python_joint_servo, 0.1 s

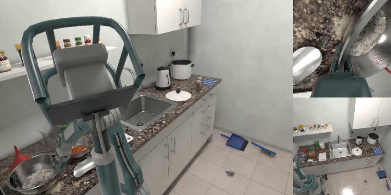R joints -4 7 124 27 36 25, 447 82 970, 24 28 -93, 61 70 37, 5. Base. Camera -383 385 1704, 55 -72 -42, -81 -58 -7
arm.servo_j([-0.067, 0.129, 2.161, 0.463, 0.628, 0.440])
arm.gripper.move(0.005)
base.move(0.000, 0.000, 0.000)

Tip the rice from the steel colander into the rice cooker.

arm.servo_j([-0.065, 0.127, 2.162, 0.472, 0.627, 0.432])
arm.gripper.move(0.000)
